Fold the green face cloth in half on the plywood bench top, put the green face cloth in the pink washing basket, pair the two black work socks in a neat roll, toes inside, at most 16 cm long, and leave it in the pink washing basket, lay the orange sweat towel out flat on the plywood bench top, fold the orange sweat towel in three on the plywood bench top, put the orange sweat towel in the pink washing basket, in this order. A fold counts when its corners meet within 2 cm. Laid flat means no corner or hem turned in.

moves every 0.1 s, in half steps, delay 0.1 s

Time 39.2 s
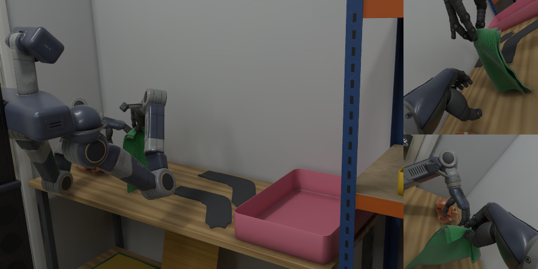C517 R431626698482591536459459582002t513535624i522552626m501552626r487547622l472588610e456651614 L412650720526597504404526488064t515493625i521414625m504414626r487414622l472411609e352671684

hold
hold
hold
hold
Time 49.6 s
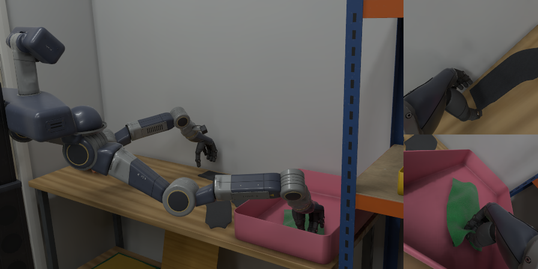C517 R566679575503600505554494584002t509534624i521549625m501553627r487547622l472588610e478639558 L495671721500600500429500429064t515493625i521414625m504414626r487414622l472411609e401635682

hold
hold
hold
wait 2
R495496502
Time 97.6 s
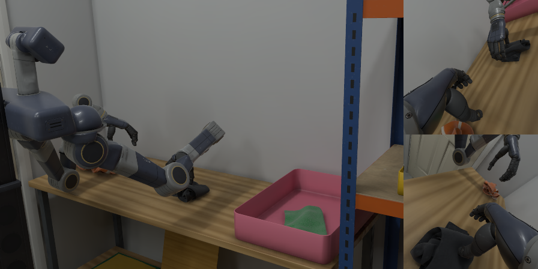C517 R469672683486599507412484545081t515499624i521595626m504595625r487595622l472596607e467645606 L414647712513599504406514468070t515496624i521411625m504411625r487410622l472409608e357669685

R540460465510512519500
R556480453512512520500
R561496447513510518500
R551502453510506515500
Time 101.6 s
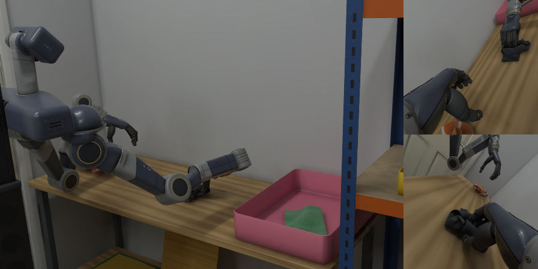C517 R484682670467592521423461550022t515527625i521564626m504563626r488562622l472590609e469649597 L414647712513599504406514468070t515496624i521411625m504411625r487410622l472409608e357669685

R496506500501500503500t500505500i500491499m500493499r500494500
R496506500i500490499m500493499r500494499
Rt500506500i500490499m500493499r500494499
R496506498t500503499i500495498m500497499r500494499
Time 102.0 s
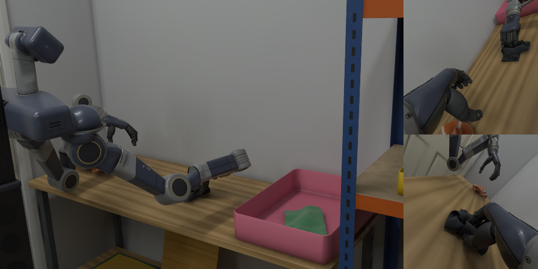C517 R483682670466591522423460550015t515528625i521558627m504558626r488555622l472590609e469649597 L413647712513599504406514468070t515496624i521411625m504411625r487410622l472409608e357669685

Rt501519494i499487495m501493497r500494500
Rt503533487i498480491m501489495r500495500l501499500
Rt504541481i498475489m501487494l501498501
R499502497499502497500r501493497
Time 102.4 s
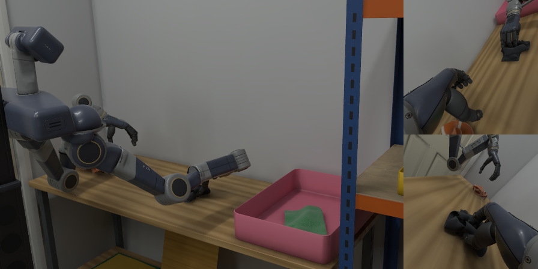C517 R483682670466591522423459549010t516531624i520556626m504556626r487551623l472590609e469649597 L413647712513599504406514468070t515496624i521411625m504411625r487410622l472409608e357669685

R496484500492502486500i501475489l500498501e506500489
R488462505484500475500
R479452509480500471500l500499500
R472454514481500469500t504538481m501489494l501501500
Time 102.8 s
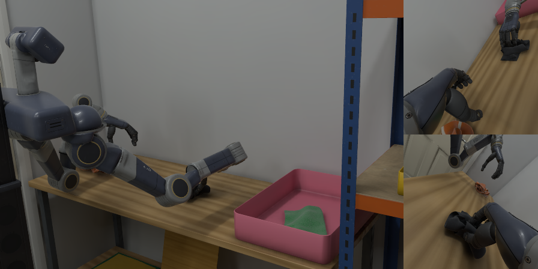C517 R482678671475595517420470552007t516532624i521555627m504554625r487548622l472588610e469649595 L414647712513599504406514468070t515496624i521411625m504411625r487410622l472409608e357669685

R467462518481498469500r501495498
R463470521479498468500t504539481i498475489
R460478523479498468500
R457486524481496469500
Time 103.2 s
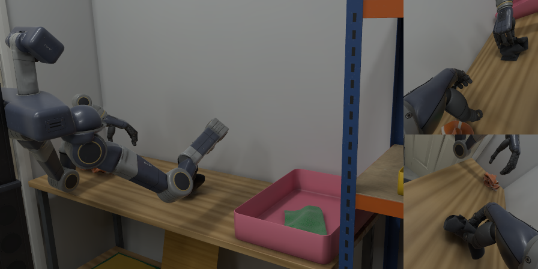C517 R477671674499600501416498554007t516531625i521555626m505553625r487547621l472587610e470646599 L414647712513599504406514468070t515496624i521411625m504411625r487410622l472409608e357669685

R455496523481496469500t504540480m500489495
R459504521482498467500t504541480i497476488
R462510520482498467500
R463514518482498470500
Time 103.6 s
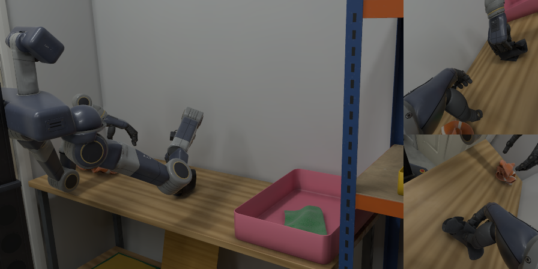C517 R469670679523596487417526550007t517531625i522553626m506552625r488546621l472587610e469642607 L414647712513599504406514468070t515496624i521411625m504411625r487410622l472409608e357669685

R464518519482498470500i497476489
R465524517482498470500
R466530516482498470500m499490495
R470534513484498471500
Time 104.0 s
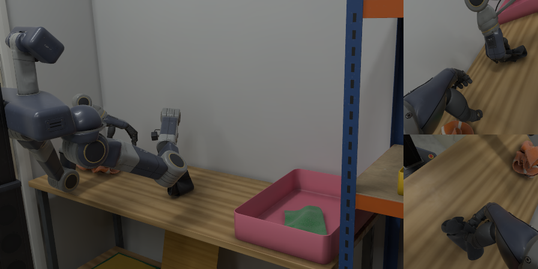C517 R462673683544586474426551543007t517530625i522553626m506552625r488546621l472587610e465639616 L414647712513599504406514468070t515496624i521411625m504411625r487410622l472409608e357669685

R483522506492500482500t504543479m499489495
R495506502
R499500497500500500500i497476488
Ri497475488
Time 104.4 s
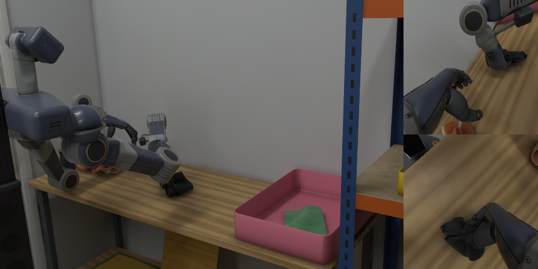C517 R458678685556577468434564539006t517530625i521552626m503551625r488545621l472587610e461638621 L413647712513599504406514468070t515496624i521411625m504411625r487410622l472409608e357669685

hold
hold
Rt504544479
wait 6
R501498498507500513500t504543480i497477489m502491495r500499499e511500488
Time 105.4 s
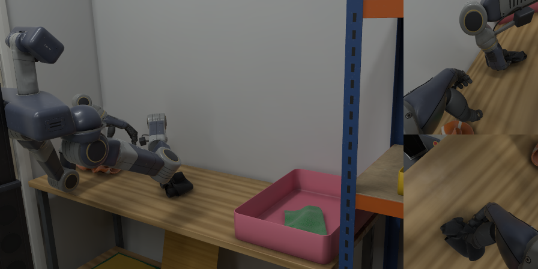C517 R458678685555577468433564538006t516530626i521552626m503550625r488545621l472587610e461638621 L414647712513599504406514468070t515496624i521411625m504411625r487410622l472409608e357669685

R499496497515500527500t501523494i499496499m501508502r499509503l500506498
R498496499519500531500t498485502i500531503m500537504r497540506l500510496
R496496500520500534500t499462499i500551499m499548502r497552503l499515494
R496496500518500533500t500454497i499550496m500540499r501550497l500511495
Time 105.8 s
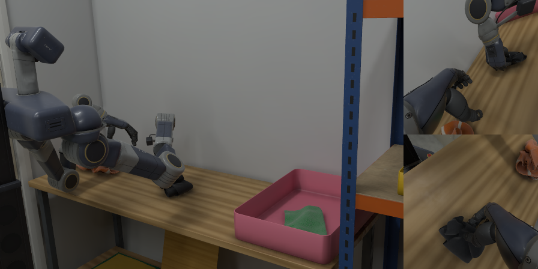C517 R457678685540589478423546544026t515528627i521566629m504571629r485567626l472593608e463640616 L414647712513599504406514468070t515496624i521411625m504411625r487410622l472409608e357669685

R496496500518500533500t500466494i499529494m500520497r502528495
R495494502518500533500t500487497m500512497r501511497l501505497
R495492502519500531500i500502499m500507498r501504499
R496492500519500531500l500502499
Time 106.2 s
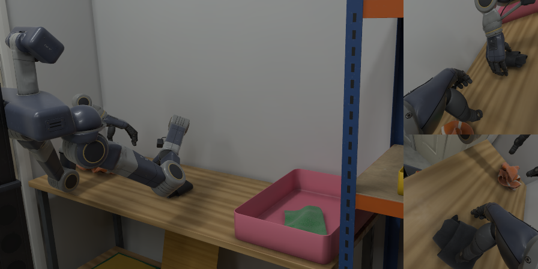C517 R456677687516598491415518549096t515487623i520602625m504604626r487605622l472603603e464646610 L414647712513599504406514468070t515496624i521411625m504411625r487410622l472409608e357669685

R496492500518500533500
R497492501517502532500
R496488498515502527500
R496470498508500511500
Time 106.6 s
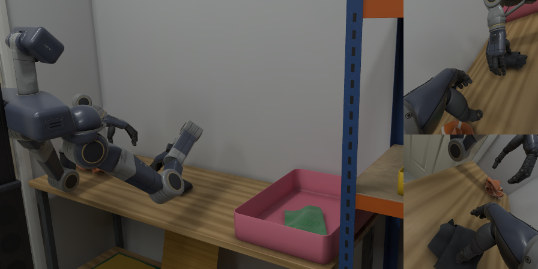C517 R454676688492600505414491550096t515487623i521602625m504607625r487607622l472604602e463651606 L414647712513599504406514468070t515496624i521411625m504411625r487410622l472409608e357669685

R502454496497500496500
R522454485494504490500
R543464471494508490500e526478487
R548482467495510493500e523486479
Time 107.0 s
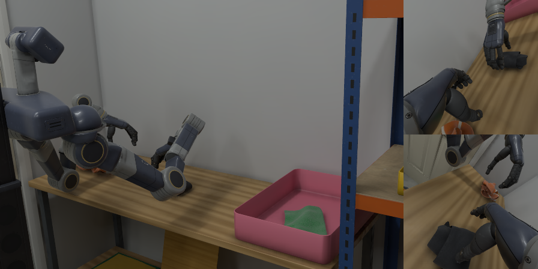C517 R457667685494600504415493552096t515487623i521602625m504607625r487607622l472604602e464649606 L413647712513599504406514468070t515496624i521411625m504411625r487410622l472409608e357669685

R539496471496508495500
R520500484
R506498494
hold
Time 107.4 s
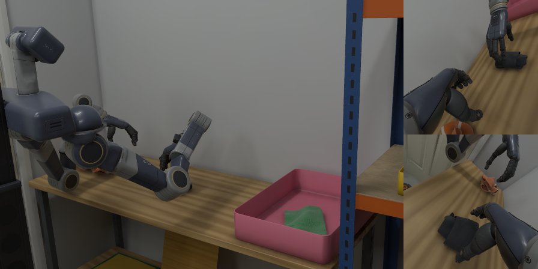C517 R464666681497600502417496556096t515487623i521602625m504607625r487607622l472604602e468647602 L414647712513599504406514468070t515496624i521411625m504411625r487410622l472409608e357669685

hold
hold
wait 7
R496522500
R493546501502498501500
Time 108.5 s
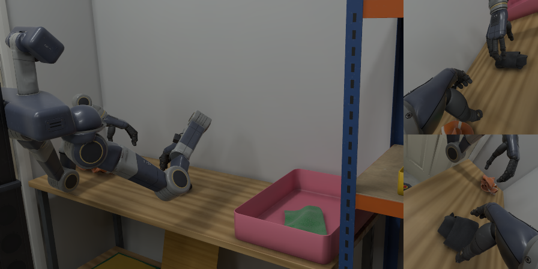C517 R464666681497600502417496556096t515487623i521602625m504607625r487607622l472604602e468647602 L414647712513599504406514468070t515496624i521411625m504411625r487410622l472409608e357669685

R492556502502496501500
R490556501502496501500
R490554501
R490546501500498500500
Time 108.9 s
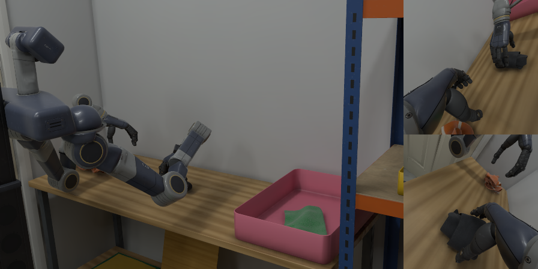C517 R463677682496600503416495554096t515487623i521602625m504607625r487607622l472604602e465651601 L414647712513599504406514468070t515496624i521411625m504411625r487410622l472409608e357669685

R495526502500498500500
hold
hold
hold
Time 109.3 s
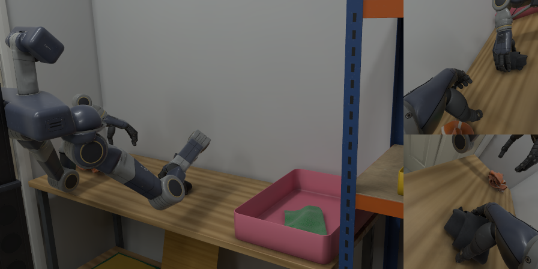C517 R462684682496600503415495553096t515487623i521602625m504607625r487607622l472604602e463654601 L414647712513599504406514468070t515496624i521411625m504411625r487410622l472409608e357669685

hold
hold
R501498498
hold
R499498497
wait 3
Rt500505501i500501500m500498500r500498500l500499501
Rt500515502i500493500m500490500r500490500l500493504
Rt500516501i500491500m500488500r500489500l500492504
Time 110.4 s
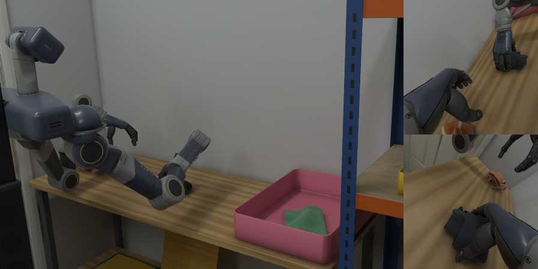C517 R462683682496600503415495553096t515488623i521602626m504606625r487606622l472604602e463654601 L414647712513599504406514468070t515496624i521411625m504411625r487410622l472409608e357669685

Rt499513500i501490499m500488500r500489499l501492504
Rt499511499i501491499m500488500r500489500l501491504
Rt500506500i500489500m500488500r500489500
Rt500507500i500494500m500489500r500489500l500490502
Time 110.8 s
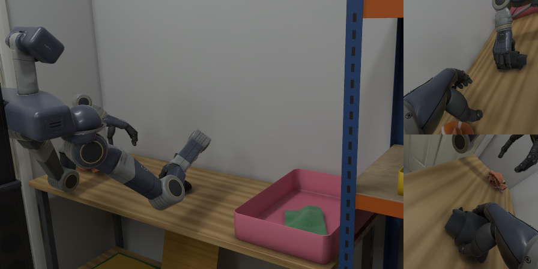C517 R462683682496600503415495553070t515506624i521590625m504592625r487592621l472595607e463654601 L414647712513599504406514468070t515496624i521411625m504411625r487410622l472409608e357669685

Ri500495500m500495500r500495500l500495501
Rt500504500i500499500m500501500r500494500l500492500
Rt501517499i500491500m500497500r500495500
Rt502528495i500485499m500493499l500495500
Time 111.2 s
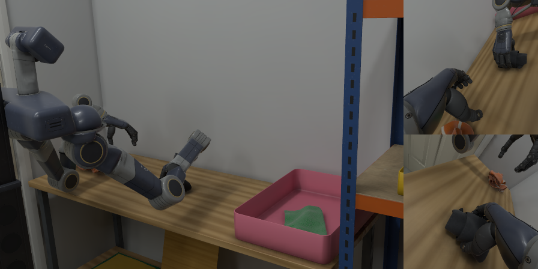C517 R462683682496600503415495553056t515512624i521583625m504583625r487583622l473585609e463654601 L414647712513599504406514468070t515496624i521411625m504411625r487410622l472409608e357669685

Rt501524496i500487499r500496500l500497500
Rt500512497i500491498m500492499r500493500l500493500
Rt500500501i500495500m500494500r500491500l500491500
Rt500496502i500497500r500492500l500492500
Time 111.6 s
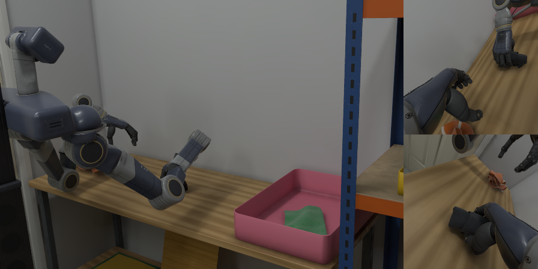C517 R462683682496600503415495553025t516534621i521571625m504576624r487576622l473578609e463654601 L414647712513599504406514468070t515496624i521411625m504411625r487410622l472409608e357669685

Rt500495502r500495500l500495500
Rr500496500l500496500
Rr500497500
Rt499499500i500499500
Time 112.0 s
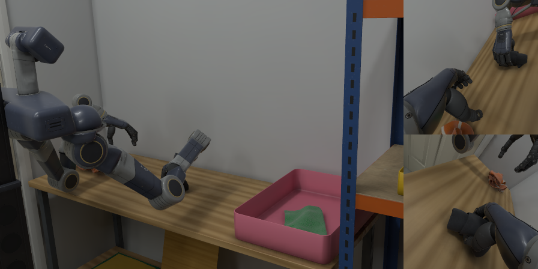C517 R462683682496600503415495553028t516527624i521570625m504572625r487568622l472570609e463653601 L414647712513599504406514468070t515496624i521411625m504411625r487410622l472409608e357669685

Rt499499500l500499500
hold
Rt500499500
Ri500500501
hold
Rm500500501
Ri500499499r500499500
Rl500499500
R502480496500502500500m500499500
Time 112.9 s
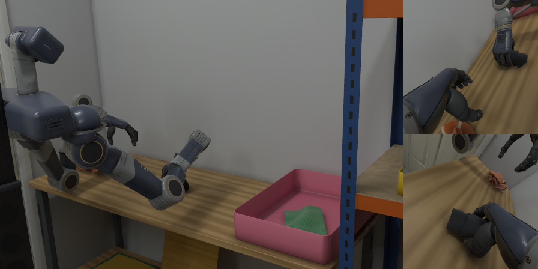C517 R462683682496600503415495553032t515524624i521570626m504572625r487567622l472568609e463654601 L414647712513599504406514468070t515496624i521411625m504411625r487410622l472409608e357669685

R505452496500508500500
R507424492500512500500
R508408490500516500500e523474499
R507414492500514500500
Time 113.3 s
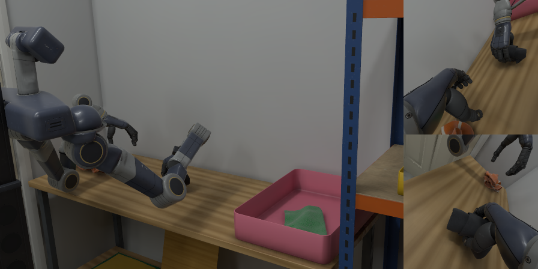C517 R463674681496600503418495557031t515524624i521570625m504571625r487566622l472568609e465652601 L414647712513599504406514468070t515496624i521411625m504411625r487410622l472409608e357669685

R504434493500512500500
R502460496
R501484498
hold
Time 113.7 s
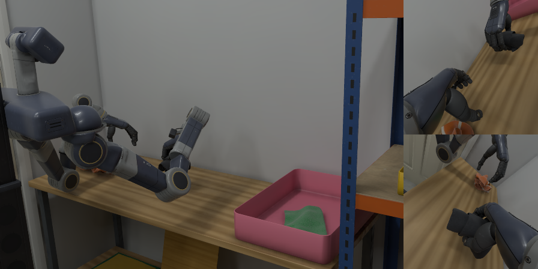C517 R464660680497600503424495564031t515524624i521570625m504571625r487566622l472568609e469647601 L414647712513599504406514468070t515496624i521411625m504411625r487410622l472409608e357669685

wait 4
R496500498
hold
hold
R514496487500510500500
